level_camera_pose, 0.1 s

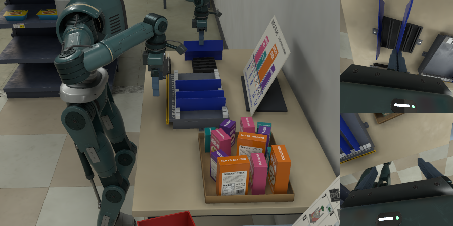R -57 685 1340, 0 100 0, -8 0 -100, 110. L 130 818 2033, 0 100 1, 1 1 -100, 2. Base. Camera 1797, -1 51 86, 100 3 0
R486671585500600500492500400110 L532705758500600501501501400002 B500500500

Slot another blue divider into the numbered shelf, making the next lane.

L530703744500600501501501400000
